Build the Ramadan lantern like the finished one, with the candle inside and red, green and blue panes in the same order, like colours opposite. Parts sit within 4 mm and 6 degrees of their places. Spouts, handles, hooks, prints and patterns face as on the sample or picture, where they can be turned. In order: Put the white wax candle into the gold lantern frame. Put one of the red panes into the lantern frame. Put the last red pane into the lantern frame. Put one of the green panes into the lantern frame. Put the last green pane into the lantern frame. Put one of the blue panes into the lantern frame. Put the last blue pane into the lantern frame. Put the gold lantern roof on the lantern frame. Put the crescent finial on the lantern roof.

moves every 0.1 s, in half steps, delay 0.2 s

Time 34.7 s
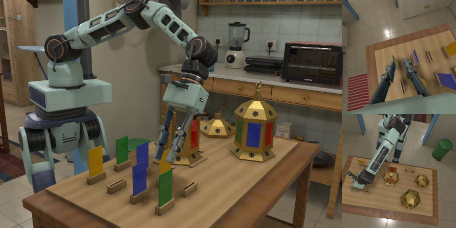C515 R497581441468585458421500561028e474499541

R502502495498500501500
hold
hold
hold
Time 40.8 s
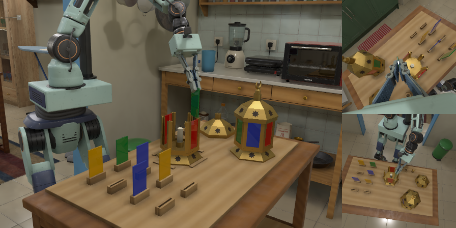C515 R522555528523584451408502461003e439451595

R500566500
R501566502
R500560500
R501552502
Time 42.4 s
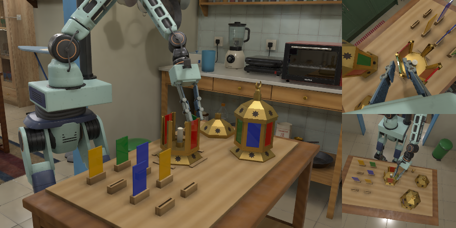C515 R522580528522584451408501461028e454462599

hold
R500488500
R500474500
R495454498500502500500
R489438493502506499500
R468438482502516499500
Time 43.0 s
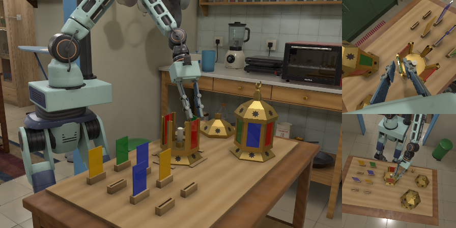C515 R522575528522584451408501461028e451459598

R449450472502526499500
R436466466502532499500
R426478461504536500500
R423486458504538500500
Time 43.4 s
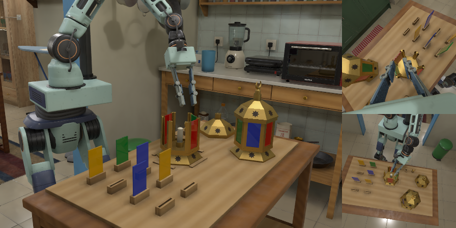C515 R512564523514585450403503477028e442453596

R425492459503536501500
R424496462503536501500
R423500460503538501500
R421504459504538500500
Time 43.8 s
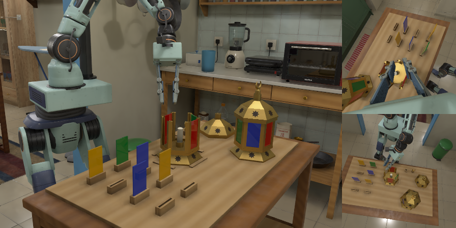C515 R495562514500587451400503505028e439451594

R426510461504536500500
R424516462503536501500
R427526463503536501500
R434538465504536500500
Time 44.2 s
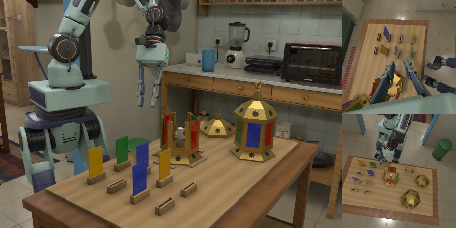C515 R478564505487589455405502532028e440451590

R442550470504536500500
R456562478503530501500
R474562488502522499500
R485550495502514499500
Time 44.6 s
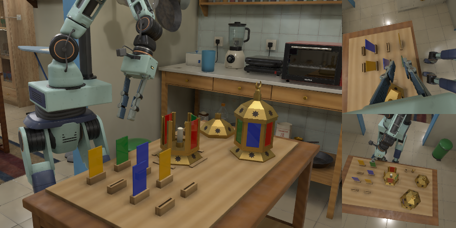C515 R466574499476590463417501555028e450456585

R495532498
R498514501
R501504502500500500500
hold
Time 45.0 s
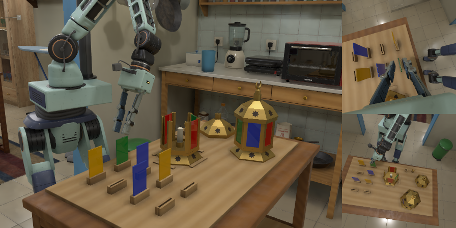C515 R463582498474590465420500560028e456460582

hold
hold
R500506500
R502516499
R502528499
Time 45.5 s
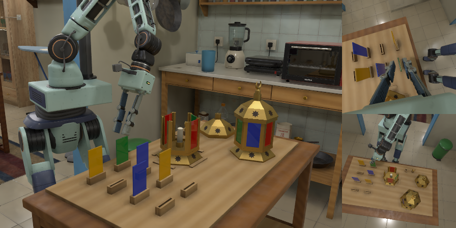C515 R464582498474590465420500561028e456461582

R500534500498502501500
R500530500
R500520500
hold
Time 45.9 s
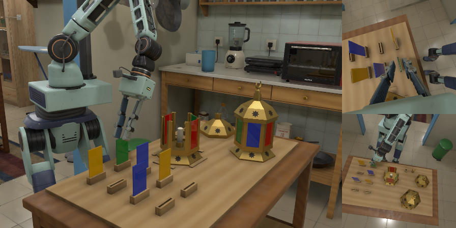C515 R464589498473590465421500561028e461465581

R500502500
R500500500499500498472
hold
hold
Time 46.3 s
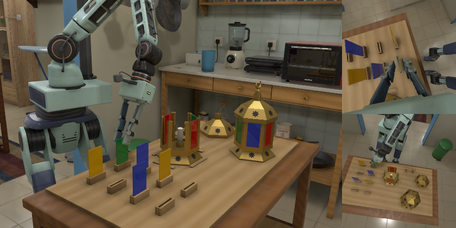C515 R464590498473590464421501561028e461465581

hold
hold
hold
hold
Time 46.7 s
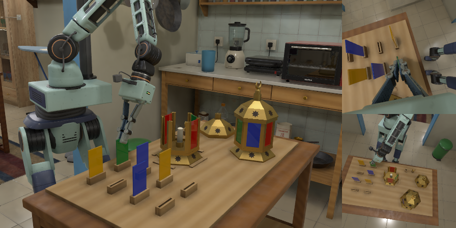C515 R464590498474590464421502561003e461465581

hold
R500488500
R500472500
R501450502500496500500
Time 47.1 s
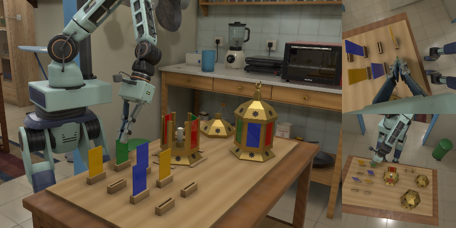C515 R464589498474590464421501561003e461464581

R503434501500490500500
R505428502501478502500
R510430503501466502500
R515436507500462500500
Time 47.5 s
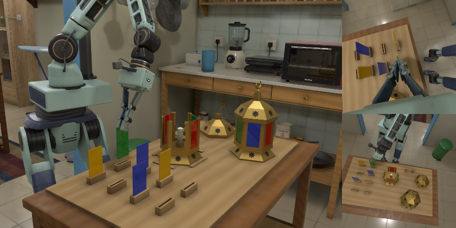C515 R464578498476590463417502556003e454459583

R521440509500462500500
R526444514498462501500
R534446517498462501500
R540452521500462500500
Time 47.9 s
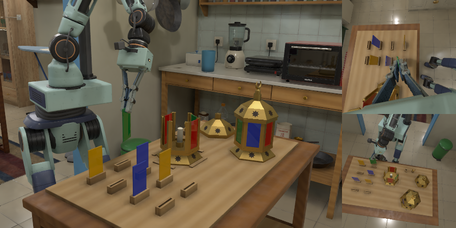C515 R469563501489590457404502527003e433447585

R543458525500462500500
R546466528500462500500
R552474530500462500500
R557480532500462500500
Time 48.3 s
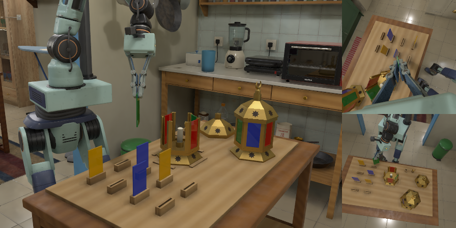C515 R478554506502590456400502499003e420442583

R557486532500462500500
R555492533500464500500
R552498532502470499500
R542500527502480499500
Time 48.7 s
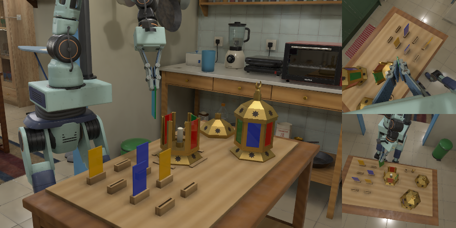C515 R490550513514589458404501471003e416441581

R528500517499490498500
R514500508
R505500502
hold
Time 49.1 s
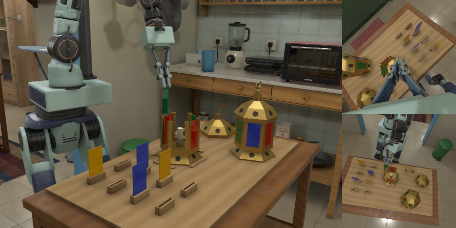C515 R497550517519589459408502461003e418442582

hold
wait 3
R499508503
R499516503
R499520503e520506514
